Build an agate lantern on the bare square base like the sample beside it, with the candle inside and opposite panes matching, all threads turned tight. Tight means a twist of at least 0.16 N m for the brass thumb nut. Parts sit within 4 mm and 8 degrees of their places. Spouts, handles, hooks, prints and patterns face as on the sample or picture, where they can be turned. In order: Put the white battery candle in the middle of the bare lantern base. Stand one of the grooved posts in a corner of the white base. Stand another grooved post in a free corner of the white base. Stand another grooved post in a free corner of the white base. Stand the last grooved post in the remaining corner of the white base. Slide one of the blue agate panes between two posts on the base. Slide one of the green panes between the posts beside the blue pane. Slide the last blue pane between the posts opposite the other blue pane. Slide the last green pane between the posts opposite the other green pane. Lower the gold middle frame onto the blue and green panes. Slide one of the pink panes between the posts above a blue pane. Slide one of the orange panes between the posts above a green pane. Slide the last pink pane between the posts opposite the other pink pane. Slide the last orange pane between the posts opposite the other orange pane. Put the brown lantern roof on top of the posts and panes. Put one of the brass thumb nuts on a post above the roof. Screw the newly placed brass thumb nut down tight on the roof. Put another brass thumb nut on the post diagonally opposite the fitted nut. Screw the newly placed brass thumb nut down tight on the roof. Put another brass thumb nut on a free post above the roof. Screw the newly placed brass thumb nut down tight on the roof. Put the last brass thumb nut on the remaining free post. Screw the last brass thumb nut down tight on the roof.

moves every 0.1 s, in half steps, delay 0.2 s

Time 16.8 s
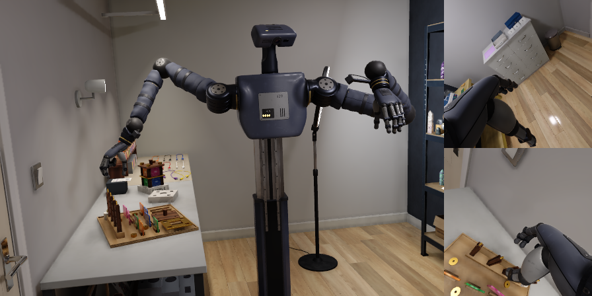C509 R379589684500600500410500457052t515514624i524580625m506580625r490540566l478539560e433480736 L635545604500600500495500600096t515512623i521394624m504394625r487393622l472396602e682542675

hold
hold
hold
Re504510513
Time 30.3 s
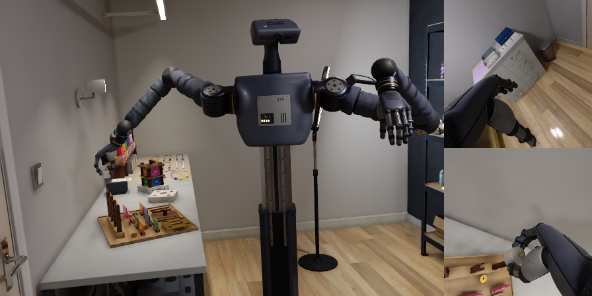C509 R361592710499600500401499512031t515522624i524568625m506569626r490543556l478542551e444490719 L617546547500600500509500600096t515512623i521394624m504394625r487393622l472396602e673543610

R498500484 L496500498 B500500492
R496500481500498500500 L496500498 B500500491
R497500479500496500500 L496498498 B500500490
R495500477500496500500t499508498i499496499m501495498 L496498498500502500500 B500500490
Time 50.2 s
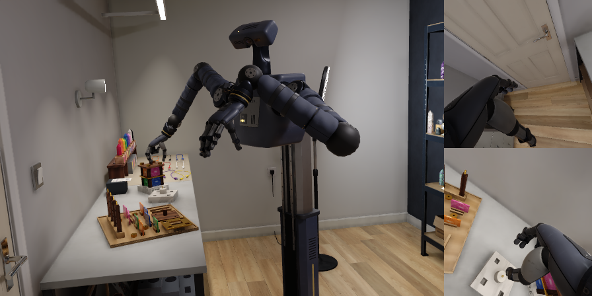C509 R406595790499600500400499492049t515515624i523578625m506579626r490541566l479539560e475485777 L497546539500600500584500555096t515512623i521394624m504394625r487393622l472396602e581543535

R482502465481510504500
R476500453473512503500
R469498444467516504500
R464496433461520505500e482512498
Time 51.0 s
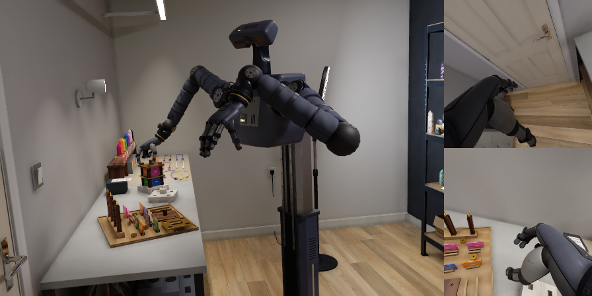C509 R393593764489588455402497518049t515515624i523578625m506579626r490541566l479539560e469490776 L497546539500600500584500555096t515512623i521394624m504394625r487393622l472396602e582543535

R449472411428534499500e476528497
R447468413420536498500e474534497
R448464421414538495500e472536494
R448460433408542492500e474538495
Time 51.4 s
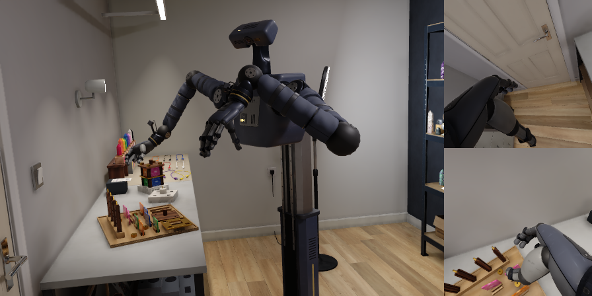C509 R381586743473552419409514540049t515515624i523578625m506579626r490541566l479539560e463496775 L497546539500600500584500555096t515512623i521394624m504394625r487393622l472396602e582543535

R448458449403544490500e476542495
R450462465397546489500e478546495
R455468486393548488500e480552496
R463478505388550490500e488554498
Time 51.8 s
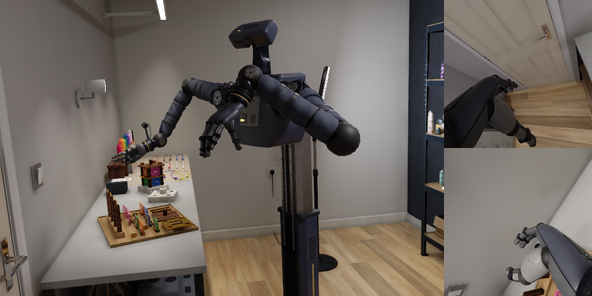C509 R368575731446491416427553542049t515515624i523578625m506579626r490541566l479539560e458505774 L497546539500600500584500555096t515512623i521394624m504394625r487393622l472396602e582543535

R470492516385552487500e492560499
R476508513373550484500e494564499
R484522498361548482500e497574496
R494532497361550482500e501574494
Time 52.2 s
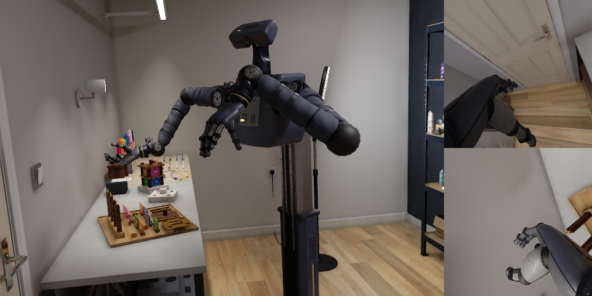C509 R360571735419446475444583503049t515515624i523578625m506579626r490541566l479539560e456518774 L497545540500600500584500555096t515512623i521394624m504394625r487393622l472396602e582543535

R501532522376556488500
R510532548396562493500
R523538557408564492500
R534548551414566491500
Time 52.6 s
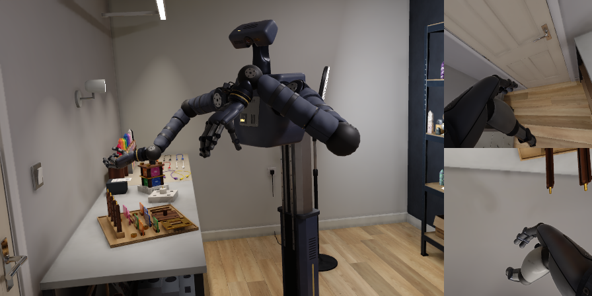C509 R360579743423469556440564453049t515515624i523578625m506579626r490541566l479539560e456531773 L497546539500600500584500555096t515512623i521394624m504394625r487393622l472396602e582543535

R539552529425564488500
R532546502440550482500e507544493
R524536487450534480500e517550496
R522530487456524478500e523552497
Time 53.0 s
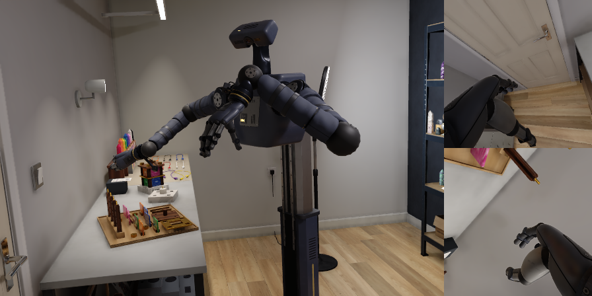C509 R369591751457517589423543454049t515515624i523578625m506579626r490541566l479539560e457537771 L497546540500600500584500555096t515512623i521394624m504394625r487393622l472396602e582543535

R522526489456522478500e525548497
R523524491456520480500e527544497
R525518493456518482500e530542500
R527514497458516483500e532540500
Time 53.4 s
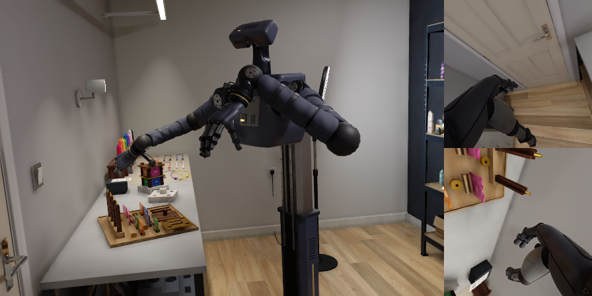C509 R375599748478552582421540453049t515515624i523578625m506579626r490541566l479539560e462548771 L497545539500600500584500555096t515512623i521394624m504394625r487393622l472396602e582543535

R528508500458514485500e534536500
R528504504457514487500e536534499
R527500507459514489500e536532499
R527494511463512491500e536528501
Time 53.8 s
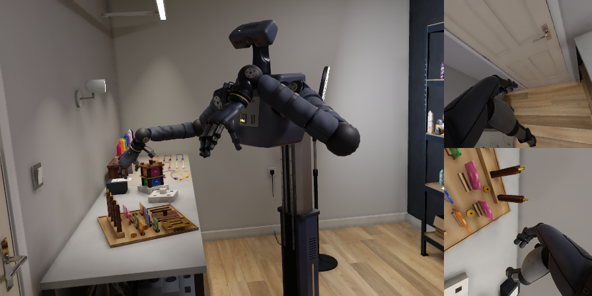C509 R381602747494578562420534450049t515515624i523578625m506579626r490541566l479539560e470556771 L497546539500600500584500555096t515512623i521394624m504394625r487393622l472396602e582543535

R527492513465510493500
R524488517466510496500
R524486519468510498500
R524484521472508500500
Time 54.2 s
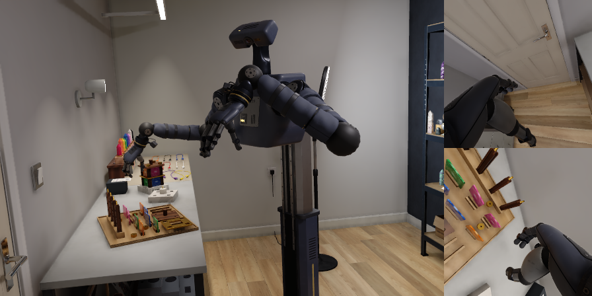C509 R388601749503593538418523449049t515515624i523578625m506579626r490541566l479539560e478562771 L497546539500600500584500555096t515512623i521394624m504394625r487393622l472396602e582543535

R523482523474508501500
R521482523476508501500e530508502
R519484523480506501500e528506504
R518484520481504504500e526506501
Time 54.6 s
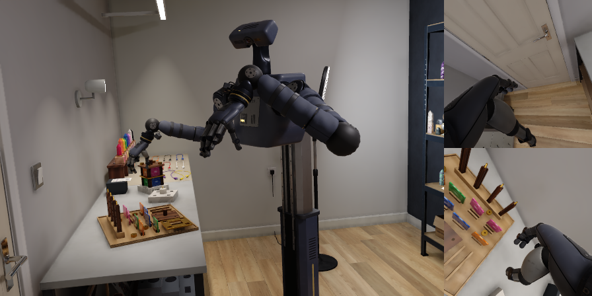C509 R393597753504598517414512450049t515515624i523578625m506579626r490541566l479539560e486565771 L497546539500600500584500555096t515512623i521394624m504394625r487393622l472396602e582543535

R516484520485504504500
R514484518488506502500
R514486516490504503500
R511490511492502503500
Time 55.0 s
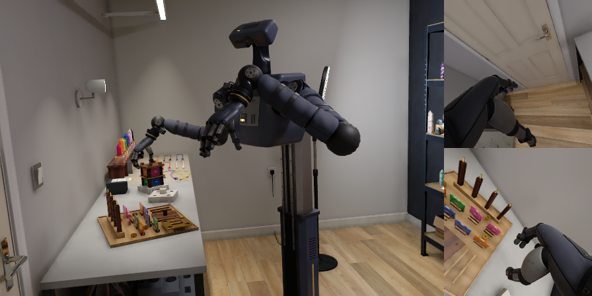C509 R396594757502600505412504452049t515515624i523578625m506579626r490541566l479539560e491567771 L497545540500600500584500555096t515512623i521394624m504394625r487393622l472396602e582543535

R507494509494502501500
R503496506e505496505
R502498502
hold
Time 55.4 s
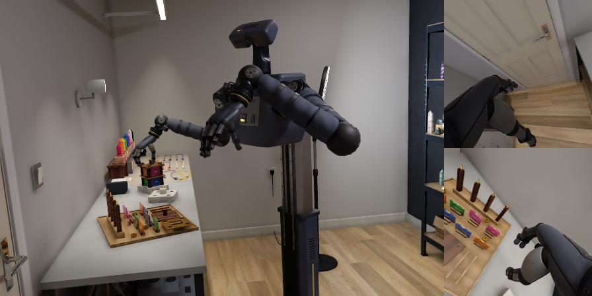C509 R398592759500600500412500453049t515515624i523578625m506579626r490541566l479539560e493568771 L497546539500600500584500555096t515512623i521394624m504394625r487393622l472396602e582543535

hold
R500500500
Rt500499500i500503500m500498499
Rt500492501i498510501m499485492
Rt500482501i495520501m499473477
Rt500477499i494522499m500468462
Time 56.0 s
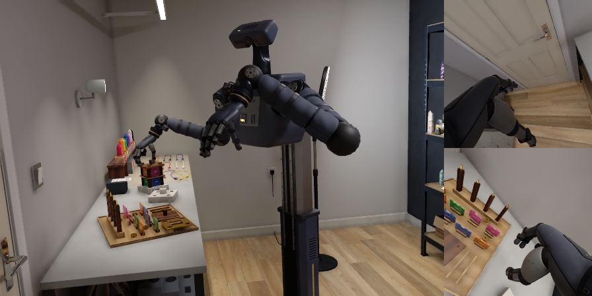C509 R398592759500600500412501453050t515514624i523580626m506578625r490541566l479539560e493567771 L497546539500600500584500555096t515512623i521394624m504394625r487393622l472396602e582543535

Rt500481498i494516497m501479459
Rm501491472
Rm501499488
Rm500500495
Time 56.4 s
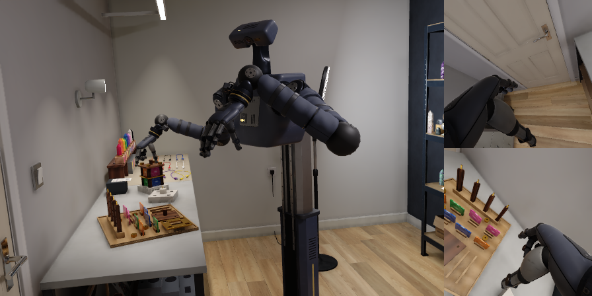C509 R398592759500600500412501453068t515491624i517603625m506544583r490541566l479539560e493567771 L497546539500600500584500555096t515512623i521394624m504394625r487393622l472396602e582543535

Rt500504501i499498500m500500498
R491502491t500514501i499490501
R480506479t500515501i500488501
R464508463t500513500i500485501
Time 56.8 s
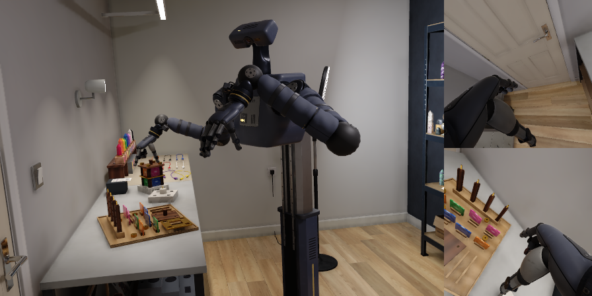C509 R398592759500600500412501453068t515490624i515603624m506543574r490541566l479539560e492567771 L497546540500600500584500555096t515512623i521394624m504394625r487393622l472396602e582543535

R452512450t500511500i500487500
R440516436500500502500t500513500i500487500
R432518429t500514500i500488500
R429518424t500512500i500488500
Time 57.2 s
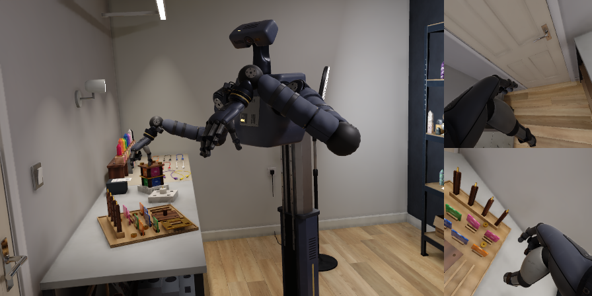C509 R389595749501600500412501453042t515508624i515585625m506543574r490541566l479539560e483566769 L497545540500600500584500555096t515512623i521394624m504394625r487393622l472396602e582543535

R427520422t500509500i500489500
R427520424t500500499i500497500
R429520424t500498500i500499500
R436522431t500499500i500499500
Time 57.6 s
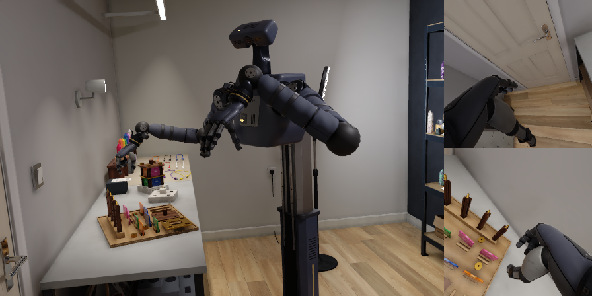C509 R373599733500600500412501453021t515522625i515572625m506543574r490541566l479539560e467564763 L497545540500600500584500555096t515512623i521394624m504394625r487393622l472396602e582543535

R447526443t501508499i501491498m500500499r500500499l500501499
R465528459t500504500i500497500m500501500l500501500
R481526475t500505499i500496499
R491518489t499498501i499503501m500500501r500499500l501500501
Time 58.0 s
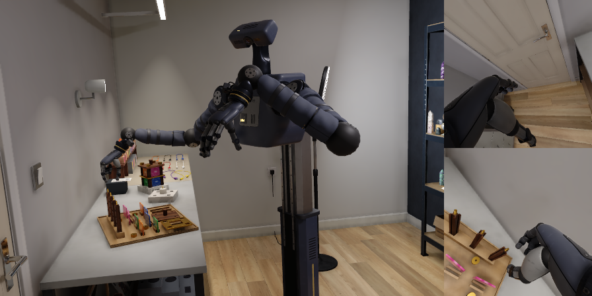C509 R360604719500600501412501453017t515523624i516568625m506543574r490541566l478539559e456565753 L497546539500600500584500555096t515512623i521394624m504394625r487393622l472396602e582543535

Rt500502500i500498500l501500500
Rt501509498i501492498m500500497r500500498l501500498
Rt500501500i500501500m500500499r500500501l500499500
Rm500500501r500500501
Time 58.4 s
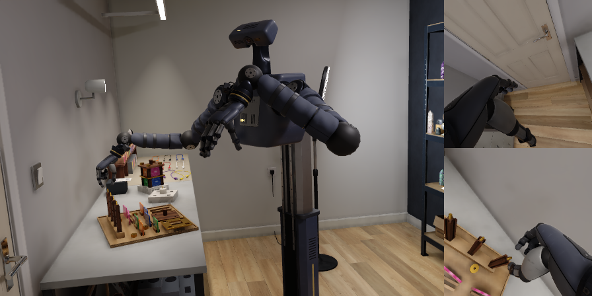C509 R359607717500600500412500453016t515525624i515568625m506543574r490540566l479539560e455566751 L497545540500600500584500555096t515512623i521394624m504394625r487393622l472396602e582543535

R502510500t499495501m500500502l500500501
R502522500498498500500
R502528500
R500530500
